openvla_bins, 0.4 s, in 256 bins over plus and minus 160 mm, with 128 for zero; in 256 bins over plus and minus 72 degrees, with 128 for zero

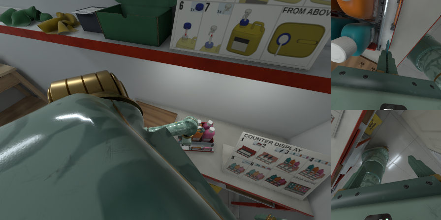R 399 464 402, 0 62 78, 55 66 -52, 110. L 116 199 695, 0 59 81, -6 80 -59, 2. Base. Head 57 51. Camera 791, 0 -62 -78

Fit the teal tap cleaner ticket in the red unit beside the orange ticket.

128 128 128 128 128 128 255 144 153 145 128 128 128 0 128 128 128 128 128
